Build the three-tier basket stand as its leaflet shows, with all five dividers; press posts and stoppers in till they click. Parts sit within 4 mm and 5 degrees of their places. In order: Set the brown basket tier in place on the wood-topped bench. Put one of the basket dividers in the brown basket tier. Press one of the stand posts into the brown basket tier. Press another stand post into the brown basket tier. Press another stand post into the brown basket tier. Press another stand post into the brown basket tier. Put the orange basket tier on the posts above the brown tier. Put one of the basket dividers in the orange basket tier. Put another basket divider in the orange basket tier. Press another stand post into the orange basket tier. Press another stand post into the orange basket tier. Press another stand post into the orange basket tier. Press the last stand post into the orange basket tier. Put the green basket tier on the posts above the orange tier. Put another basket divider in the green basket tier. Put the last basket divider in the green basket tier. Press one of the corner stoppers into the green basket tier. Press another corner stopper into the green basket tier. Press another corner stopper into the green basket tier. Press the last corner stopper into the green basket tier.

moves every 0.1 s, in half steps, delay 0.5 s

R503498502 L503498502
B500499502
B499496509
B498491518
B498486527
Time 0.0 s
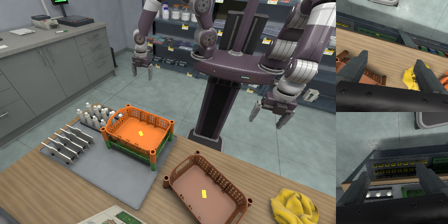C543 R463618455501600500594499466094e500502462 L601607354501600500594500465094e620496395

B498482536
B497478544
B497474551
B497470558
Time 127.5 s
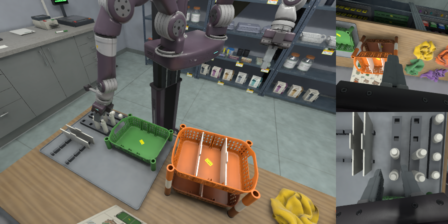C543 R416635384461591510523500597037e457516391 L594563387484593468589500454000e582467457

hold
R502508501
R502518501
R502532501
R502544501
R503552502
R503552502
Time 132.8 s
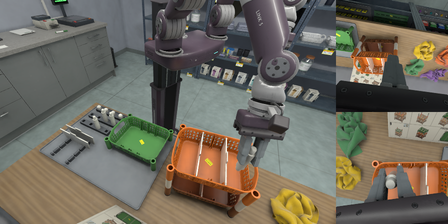C543 R553585296495592460401499511022e529487368 L594563387484593468589500454000e582467458

hold
hold
hold
R499500502
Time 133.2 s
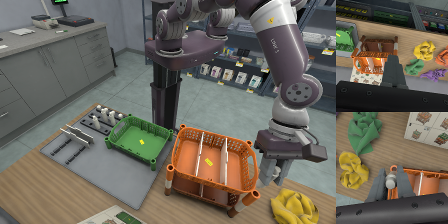C543 R565593289500592460400501500022e536499362 L594563387484593468589500454000e582467458

R498502499
R498502496
R497504494
R499504495499500502500
R499504495
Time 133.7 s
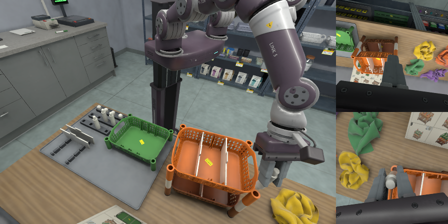C543 R565594289501591460400501500022e536501361 L594563387484593468589500454000e582467458

R499504495
R499506497
R500508500500500500500
R501508503
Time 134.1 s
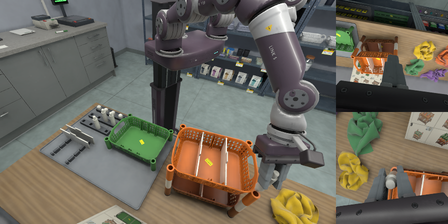C543 R565595287501592460400501500022e536502360 L594563387484593468589500454000e582467458

R500508504
R500508504
R499510502
R499508502
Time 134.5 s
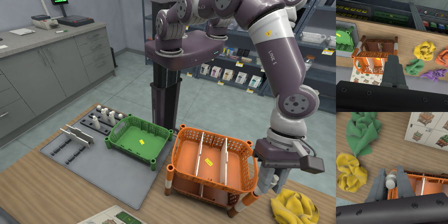C543 R564597286500591460400500500022e536504359 L594563387484593468589500454000e582467458

R498508503
R500510504
R501510503
R501508503
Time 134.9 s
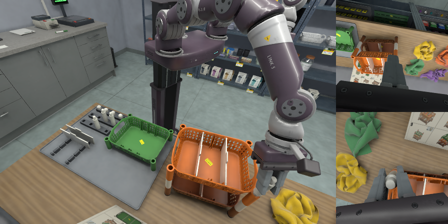C543 R564599286500592460400500500022e537506359 L594563387484593468589500454000e582467458

R500512504
R499518502
R499522502
R499526502
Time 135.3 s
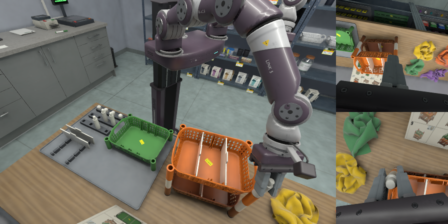C543 R564602286500592460400500500022e537508358 L594563387484593468589500454000e582467458

R499530502
R500500500
hold
hold
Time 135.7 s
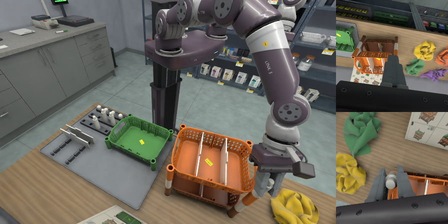C543 R564602286500591459400500499022e537509358 L594563388484593468589500454000e582467457

hold
hold
hold
hold
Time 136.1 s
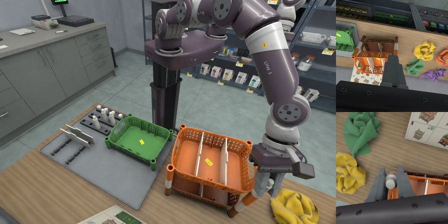C543 R564602286500591459400500500022e537509358 L594563388484593468589500454000e582467457

R501500503500500500516
hold
hold
hold
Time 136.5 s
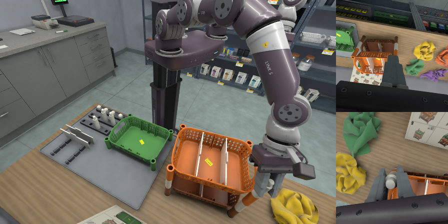C543 R564602286500591460400500500022e537509358 L594563388484593468589500454000e582467458

R498494503
R497484505
R498468503
R501442503
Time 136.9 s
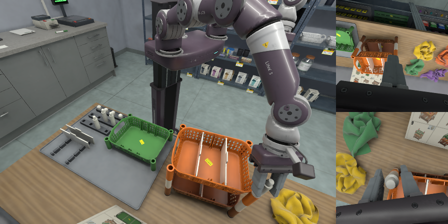C543 R565603286500591460400500499038e537509358 L594563387484593468589500454000e582467457

R493422508500502500500
R464422525502510501500
R431436543502520501500
R406466558503528499500
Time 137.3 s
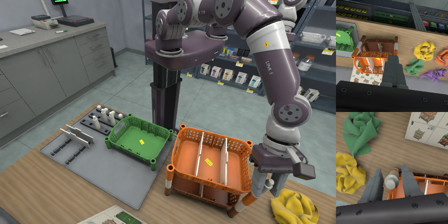C543 R564601286500591460400500500038e537506359 L594563387484593468589500454000e582467458

R391494568503536499500
R389512571503540499500
R390518572503544502500
R392524573503546502500
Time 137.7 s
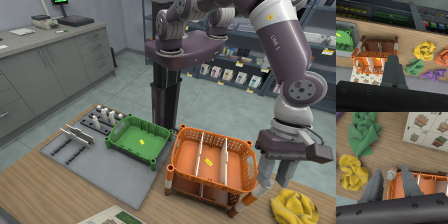C543 R559586289498592460400500505038e532492365 L594563387483593468589500454000e582467458

R393526576504546500500
R394528577503548499500
R393530579503550499500
R392532581503552499500
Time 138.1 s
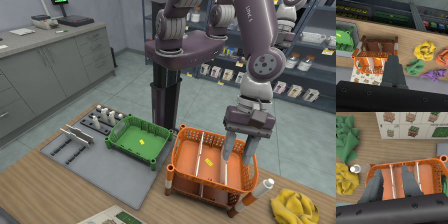C543 R539584301490592462404501527038e525483370 L594563387483593468589500454000e582467458

R395534580504552500500
R400534580504552500500
R400534580503552499500
R400536583500552500500
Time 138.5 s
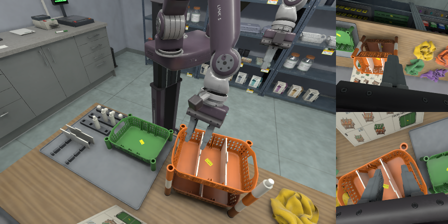C543 R517590317479593469418501558038e517480373 L594563387483593468589500454000e582467457

R401536586500552500500
R401536586501550498500
R404536585503550499500
R405536586503550499500
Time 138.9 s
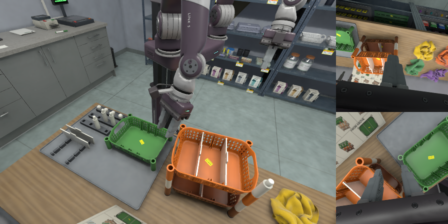C543 R494597333470594481446500584038e507481375 L594563387483593468589500454000e582467457

R407536587500548500500
R408538585500546500500
R409540588500546500500
R412542587500542500500
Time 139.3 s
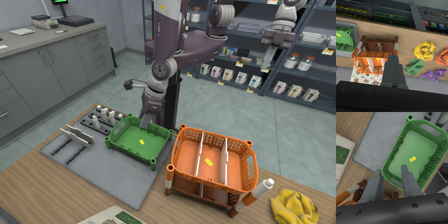C543 R473605351467594493481501598038e495485378 L594563387483593468589500454000e582467457

R412544587500540500500
R415546585499536502500
R422550582501532503500
R436550569501526503500
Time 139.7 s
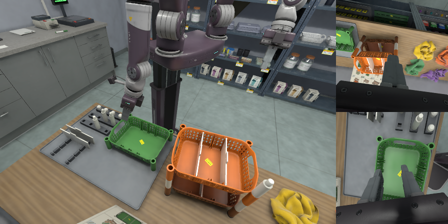C543 R453614369469595506517500599038e480492382 L594563387483593468589500454000e582467457

R451548552499518502500
R473540530499510502500
R492526514502504501500
R500512504
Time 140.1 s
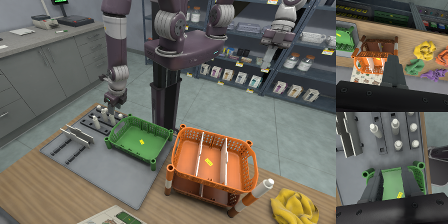C543 R435624387473595514545500589038e463502390 L594563387483593468589500454000e582467457

hold
hold
hold
R501506503
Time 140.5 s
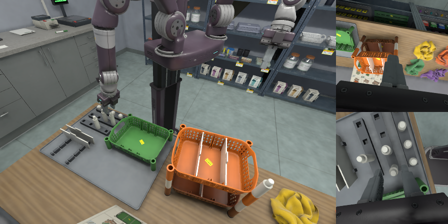C543 R424635398475595517557500582038e453512396 L594563388484593468589500454000e582467457

R500518500
R501534498
R503548499499500502500
R502552501
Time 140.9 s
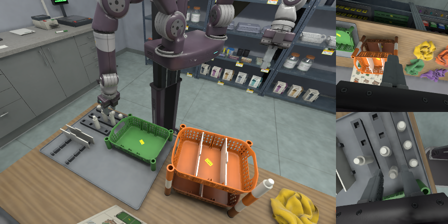C543 R424637398475595518558499582038e453514396 L594563387484593468589500454000e582467457

R503550502
R503538502
R502522501
R500510500
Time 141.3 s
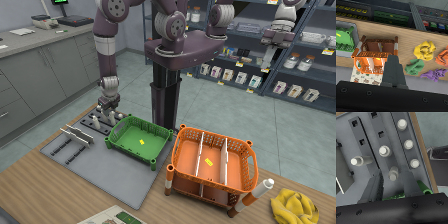C543 R424641398475595518558499582038e452518395 L594563387484593468589500454000e582467457

hold
R502498501
R502498501500500500462
hold
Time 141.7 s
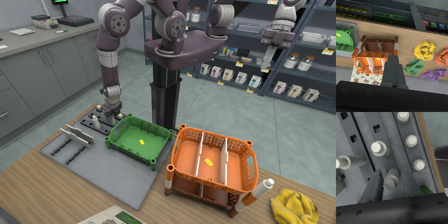C543 R424652398475595518558500581038e452529395 L594563387484593468589500454000e582467457

hold
hold
hold
hold
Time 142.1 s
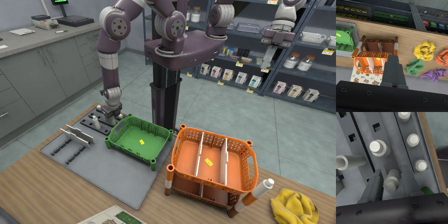C543 R424653398474595518558500582038e452531395 L594563387484593468589500454000e582467457

R502484501
R502468501
R504442498
R511418490500498500500
R530400476500492500500
